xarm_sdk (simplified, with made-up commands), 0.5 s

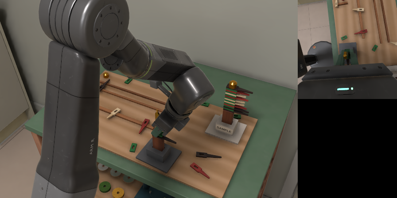R 471 -85 944, 11 46 -88, 97 -24 0, 16. Base. Camera -165 -300 1655, 70 26 -66, 31 -95 -4
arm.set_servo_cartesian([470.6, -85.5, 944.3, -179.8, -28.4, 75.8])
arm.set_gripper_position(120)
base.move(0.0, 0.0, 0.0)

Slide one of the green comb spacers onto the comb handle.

arm.set_servo_cartesian([470.4, -85.2, 941.2, -179.8, -28.4, 75.7])
arm.set_gripper_position(236)
